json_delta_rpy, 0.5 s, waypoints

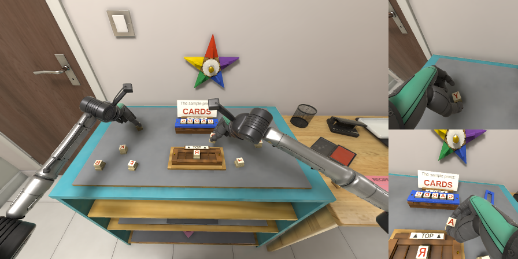R 526 -58 85, 14 45 -88, 95 -30 0, 7, tips 15 31 124, 15 61 126, 7 44 65, -10 41 57, -22 41 52. L 633 266 61, 28 -37 -88, -80 -61 0, 28, tips 15 -17 125, 15 -77 126, 7 -44 74, -10 -40 66, -21 -39 60. Base. Head 1 36. Camera 145 2 473, 73 2 -69, 2 -100 0

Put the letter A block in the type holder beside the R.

{"right": {"position": {"x": -51.6, "y": 28.7, "z": 4.9}, "rotation": {"roll": -0.2, "pitch": -0.1, "yaw": 16.5}, "grip": 0.00, "thumb": {"thumb_x": 1.2, "thumb_y": 14.8, "thumb_z": -4.9}, "index": {"index_x": 2.0, "index_y": -13.8, "index_z": -4.8}, "middle": {"middle_x": 0.0, "middle_y": 1.0, "middle_z": -2.4}, "ring": {"ring_x": -0.9, "ring_y": 1.5, "ring_z": -2.0}, "little": {"little_x": -0.1, "little_y": 1.3, "little_z": -1.9}}, "left": {"position": {"x": 0.0, "y": 0.1, "z": 0.0}, "thumb": {"thumb_x": 0.1, "thumb_y": 0.0, "thumb_z": 0.0}, "index": {"index_x": 0.0, "index_y": -0.2, "index_z": 0.0}, "middle": {"middle_x": 0.0, "middle_y": 0.0, "middle_z": 0.1}, "ring": {"ring_x": -0.1, "ring_y": -0.5, "ring_z": -0.6}, "little": {"little_x": 0.5, "little_y": -0.2, "little_z": -0.3}}, "head": {"pan": -0.1, "tilt": -0.2}}
